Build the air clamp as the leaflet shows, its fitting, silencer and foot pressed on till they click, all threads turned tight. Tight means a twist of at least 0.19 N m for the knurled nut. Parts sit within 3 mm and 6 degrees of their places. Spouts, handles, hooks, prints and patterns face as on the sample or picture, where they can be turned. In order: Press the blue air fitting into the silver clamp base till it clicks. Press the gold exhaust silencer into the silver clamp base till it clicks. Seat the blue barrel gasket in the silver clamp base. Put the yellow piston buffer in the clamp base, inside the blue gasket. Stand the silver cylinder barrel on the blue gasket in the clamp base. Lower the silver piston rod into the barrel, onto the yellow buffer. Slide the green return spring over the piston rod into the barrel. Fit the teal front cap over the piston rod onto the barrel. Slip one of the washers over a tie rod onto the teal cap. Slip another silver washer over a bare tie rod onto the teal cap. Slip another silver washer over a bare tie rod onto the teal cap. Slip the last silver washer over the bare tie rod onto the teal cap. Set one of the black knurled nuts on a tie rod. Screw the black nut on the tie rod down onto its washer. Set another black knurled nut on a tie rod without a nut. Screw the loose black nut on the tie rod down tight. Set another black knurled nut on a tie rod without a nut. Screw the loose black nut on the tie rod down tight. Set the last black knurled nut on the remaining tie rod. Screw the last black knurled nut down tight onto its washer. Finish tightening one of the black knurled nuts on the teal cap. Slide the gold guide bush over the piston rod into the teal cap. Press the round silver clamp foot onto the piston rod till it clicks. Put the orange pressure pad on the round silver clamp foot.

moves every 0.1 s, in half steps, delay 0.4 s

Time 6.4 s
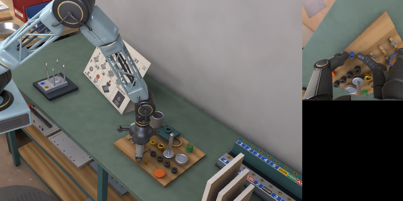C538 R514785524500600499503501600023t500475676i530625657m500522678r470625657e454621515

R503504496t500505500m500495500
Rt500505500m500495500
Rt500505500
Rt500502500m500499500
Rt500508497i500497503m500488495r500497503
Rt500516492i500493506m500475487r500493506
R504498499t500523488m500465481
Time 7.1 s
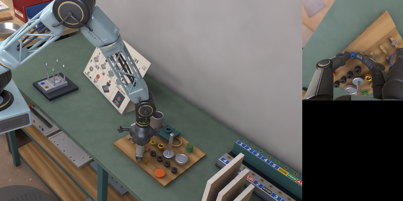C538 R514785524500600499503501600012t500481676i530625657m500517678r470625657e454621514

R504488501i500492506m500467482r500492506
R499474504i500492506r500492506
R492458511i500492506r500492506
R472452525500496500500t500521490i500492505r500492505
R448456544500490500500i500492505r500492505
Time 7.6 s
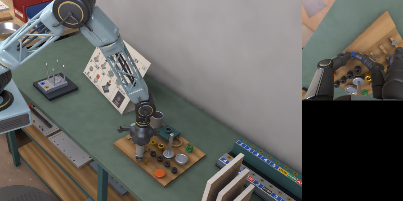C538 R514785524500600499503501600007t500484675i530619662m500514677r470619662e454621514

R428468563500486502500i500492505r500492505
R420474571500486502500i500492505r500492505
R416478572502486502500i500492504r500492504
R416478570502484500500
R416480570502484500500
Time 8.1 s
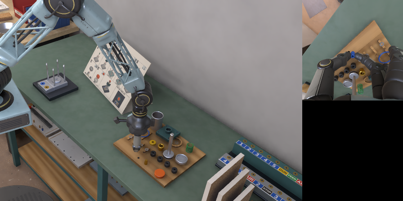C538 R509775529501600499500501600006t500484675i530608670m500514677r470608670e446613517

R418480573500486502500i500496501r500496501
R416480572500486502500
R416478572502484502500
R416478572502484502500
R418478571502486502500
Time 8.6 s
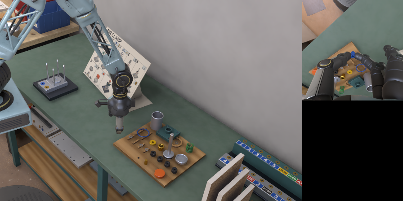C538 R487768547501600500486500599006t500484675i530598675m500514677r470598675e432602526

R418480573500486502500
R416480572500486502500
R416478572502484502500
R418478571502484502500
R418478571502484502500
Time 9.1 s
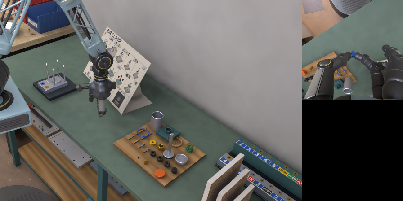C538 R466762567501600500474501596006t500484675i530594676m500514677r470594676e416594535

R418478573502486502500
R416478572502486502500
R416478572502486502500
R418476571502484502500
R420476571502484502500
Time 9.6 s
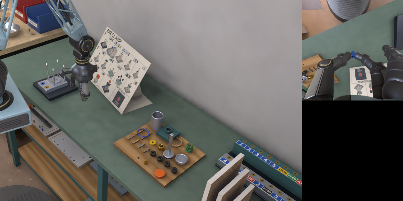C538 R444756585501600499461501592006t500484675i530594676m500514677r470594676e401589541

R418476573502484502500
R418478573502486502500
R418476573502486502500
R418476573502486502500
R418476573502484502500
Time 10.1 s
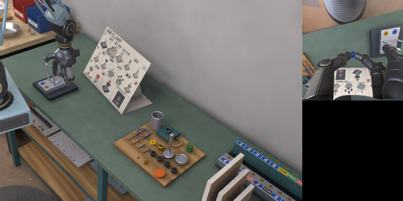C538 R422750604501600499449501586006t500484675i530594676m500514677r470594676e388586544

R419478575502484502500
R425494568502486502500
R435522558502488502500
R455550540502492502500
R479568520502496502500
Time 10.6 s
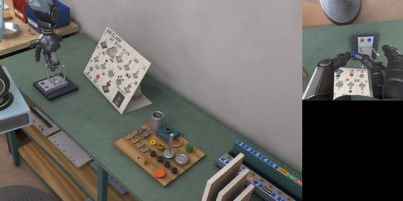C538 R400744623501600499439501579006t500484675i530594676m500514677r470594676e382586547

R497576504502498502500
R503574496
R503562496
R502544498
R502524498
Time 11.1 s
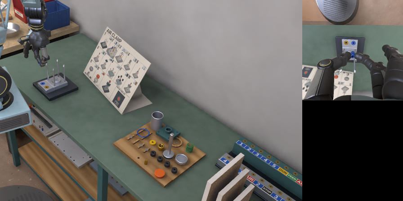C538 R385751636501600499432501573006t500484675i530594676m500514677r470594676e389590560

hold
hold
R503500496
hold
hold
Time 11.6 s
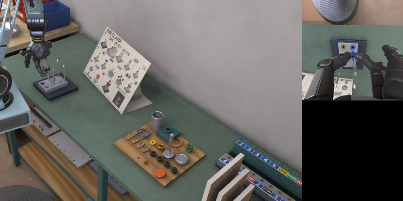C538 R385765637500600500432501573006t500484675i530594676m500514677r470594676e396595573

hold
R505498497
R505496497
hold
hold
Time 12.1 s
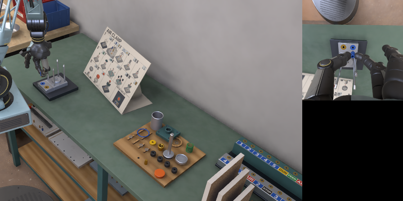C538 R385765636501600500431501573006t500484675i530594676m500514677r470594676e396595573

hold
R502512498
R502524498
R502534498
R502538500
R502532498500500502500
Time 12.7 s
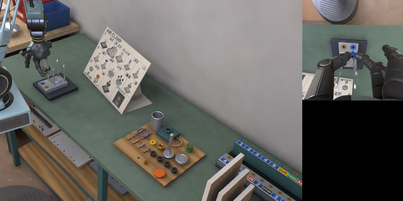C538 R385765636501600500431501573006t500484675i530594676m500514677r470594676e396595573

R502524498
hold
hold
R502500498
hold
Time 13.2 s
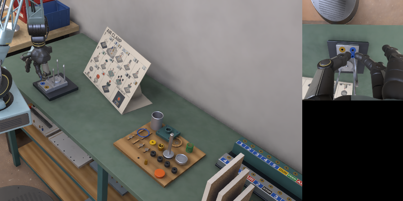C538 R385772637500600499431500573006t500484675i530594676m500514677r470594676e398599580

hold
R502504498502502500500
R500508500
R500510500
R502512500
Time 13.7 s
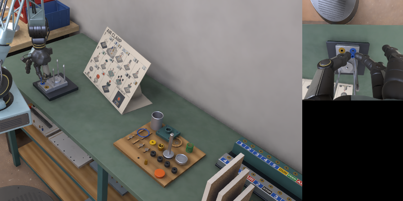C538 R385774636500600499432500573006t500484675i530594676m500514677r470594676e398600582

R504512499
R503510496
R503510496
hold
R502508498500500500500
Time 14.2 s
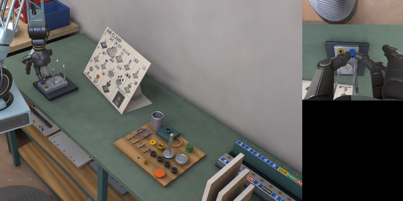C538 R385776637500600500432500573006t500484675i530594676m500514677r470594676e398601584

hold
R500508498
R500506498
R502500498
R502496498
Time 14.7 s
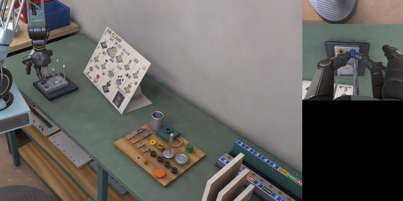C538 R385776637500600501432500574006t500484675i530594676m500514676r470594676e398601584

R502494498
R502494498
hold
hold
hold
